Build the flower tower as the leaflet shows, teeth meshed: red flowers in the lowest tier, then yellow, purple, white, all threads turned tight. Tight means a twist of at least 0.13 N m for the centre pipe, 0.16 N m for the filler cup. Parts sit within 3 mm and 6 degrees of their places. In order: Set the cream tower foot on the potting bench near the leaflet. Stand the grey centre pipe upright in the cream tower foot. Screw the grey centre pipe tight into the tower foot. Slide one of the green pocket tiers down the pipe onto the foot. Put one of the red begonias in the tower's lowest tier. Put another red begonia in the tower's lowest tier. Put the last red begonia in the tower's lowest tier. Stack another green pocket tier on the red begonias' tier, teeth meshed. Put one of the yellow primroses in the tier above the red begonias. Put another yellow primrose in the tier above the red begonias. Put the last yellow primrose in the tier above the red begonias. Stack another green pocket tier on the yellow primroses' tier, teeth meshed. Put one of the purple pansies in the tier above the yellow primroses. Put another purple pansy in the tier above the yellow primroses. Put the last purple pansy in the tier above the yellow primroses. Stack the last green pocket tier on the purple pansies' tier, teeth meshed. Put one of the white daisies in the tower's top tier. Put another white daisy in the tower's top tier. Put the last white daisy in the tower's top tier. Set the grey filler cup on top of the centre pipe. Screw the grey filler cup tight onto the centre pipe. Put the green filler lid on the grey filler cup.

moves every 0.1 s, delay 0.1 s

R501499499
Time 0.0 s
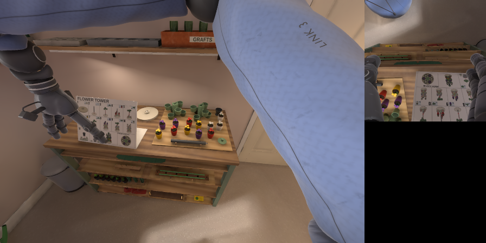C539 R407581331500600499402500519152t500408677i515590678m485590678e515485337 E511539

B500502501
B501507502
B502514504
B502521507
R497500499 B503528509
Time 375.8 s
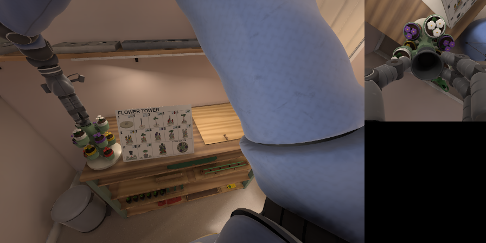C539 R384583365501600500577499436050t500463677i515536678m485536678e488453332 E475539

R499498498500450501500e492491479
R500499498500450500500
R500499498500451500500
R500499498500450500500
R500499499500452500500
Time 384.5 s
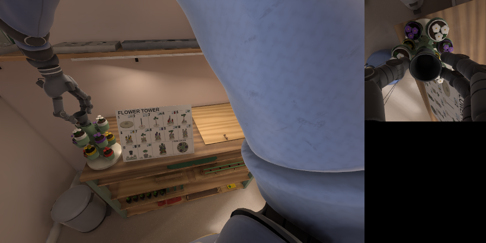C539 R384584365500600500513500599050t500463677i515536678m485536678e482446314 E475539

hold
Rt500506500i500494500m500495500
Rt500502499i500499500m500499500
Rt500505498i500498499m500497499
Rt500509497i500495498m500494498
R500499499500507500500t500510497i500494498m500493498
R500498499500527500500
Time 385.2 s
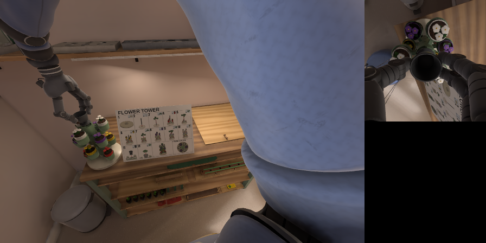C539 R384584365500600500513500599042t500467677i515530678m485533678e482446314 E475539

R500498499500544500500m500493499
R500498500500550501500
R500498499500551501500
R500498499500551500500
R499498499500551500500
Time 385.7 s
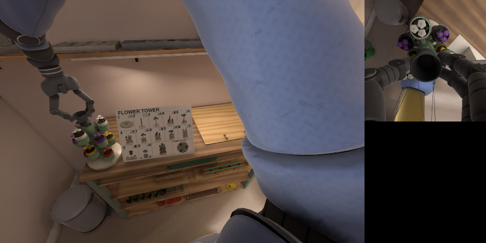C539 R384584365500600500584500554041t500468676i515530678m485532678e488451328 E475539

R499498498500550500500
R500498498500551500500
R499498498500551500500
R499498498500551500500e501517521
R499499498500551500500
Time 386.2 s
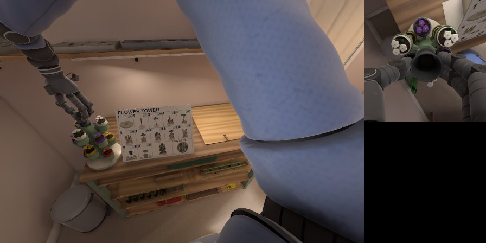C539 R384584365500600500591500459041t500468676i515530678m485533678e491459341 E475539

R499498498500550500500
R499498497500550500500e501519519
R498499498500551500500
R498498498500551500500
R498498498500551500500e499518516
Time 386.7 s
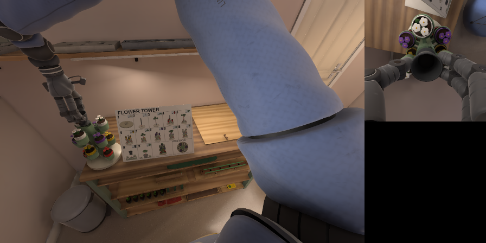C539 R385584365500600499525499403041t500468676i515530678m485533678e493467350 E475539

R498499498500550500500
R498499498501551500500
R498498498501550500500e498518513
R497499498500548500500
R497499499500548500500e497517510
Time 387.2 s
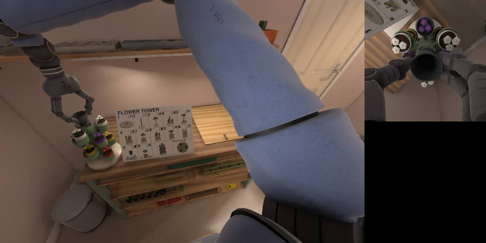C539 R385584365500600500427500432041t500468676i515530678m485532678e494479361 E475539

R498499499500548500500
R498499499500548500500
R498499499500549500500e497515509
R498499499501548500500
R498499500501547500500
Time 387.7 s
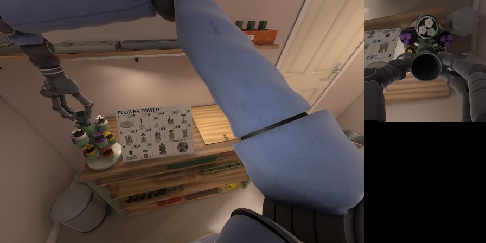C539 R385584365500600499400500510041t500468676i515530678m485532678e494485365 E475539

R499499500500531500500
R499499500500512500500
hold
hold
R499498500501498500500t500506499i500497500m500496499e499494495
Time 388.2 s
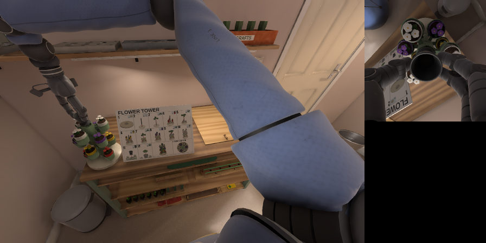C539 R385584365500600499416500554041t500467676i515530678m485531678e494490368 E475539

R499498500501497500500t500501500i500499500m500499500e499490493
R499499500501497500500t500499500i500501500m500501500e499494496
R499499501500494500500t500498500i500503500m500503500e499497498
R499499500500477500500t500497500i500504500m500504500
R499498499500460500500
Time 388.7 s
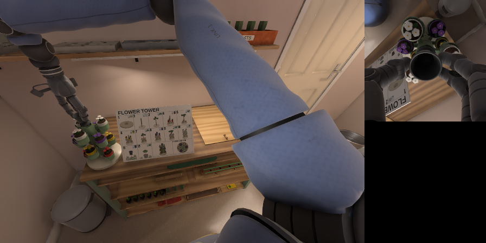C539 R385584365500600500413500550044t500465677i515531678m485532678e494486366 E475539

R500498498500453500500e500488491
R499499498500451500500i500501500
R499499499500452500500i500501500e499487490
R499499499500452500500i500501500
R499499499500452500500i500501500
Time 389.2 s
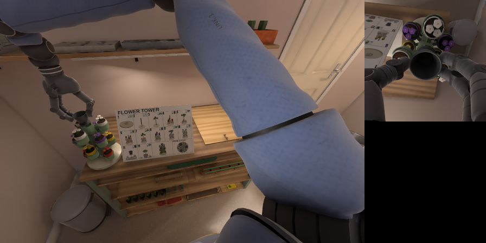C539 R385584365500600499410500457050t500463677i515535678m485536678e494477359 E475539

R499499498500452500500i500501500e497486487
R499498499501451500500
R500498499501450500500
R499499499500450500500e497485485
R499499499500450500500
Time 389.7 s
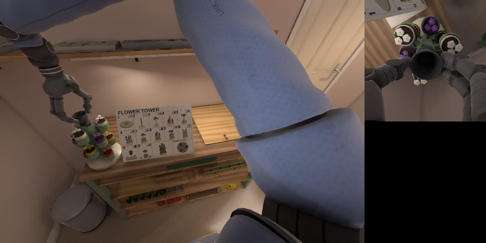C539 R384584365500600500483500401050t500463677i515536678m485536678e492468351 E475539

R499498498500450500500
R499498498500449500500e495485481
R499499498500450500500
R499498498500450500500
R499498499500450501500e494487480
